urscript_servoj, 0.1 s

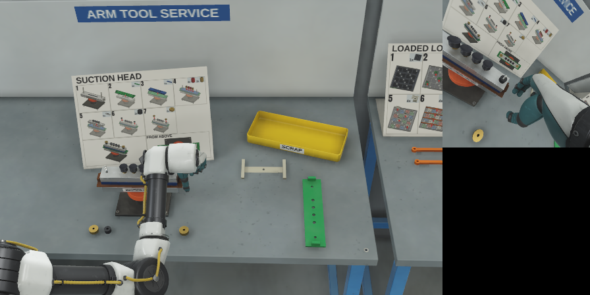R joints 23 44 91 43 -76 1, 525 -480 139, 0 1 -100, 100 -1 0, 43, tips 15 18 124, 23 75 125, 7 76 125, -10 41 66, -21 39 59. Torso joints 404. Base. Camera -596 -681 1379, 71 6 -70, 4 -100 -5
servoj([0.4058, 0.7627, 1.5834, 0.7562, -1.3300, 0.0214])
rq_move(141)
set_thumb([0.015, 0.018, 0.124])
set_index([0.023, 0.075, 0.125])
set_middle([0.007, 0.076, 0.125])
set_ring([-0.010, 0.041, 0.066])
set_little([-0.021, 0.039, 0.059])
set_torso([0.404])
set_base([0.000, 0.000, 0.0000])

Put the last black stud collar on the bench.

servoj([0.5371, 0.6267, 1.5403, 0.6198, -1.4265, -0.0079])
rq_move(140)
set_index([0.023, 0.076, 0.125])
set_middle([0.007, 0.077, 0.125])
set_base([0.000, 0.000, 0.0004])
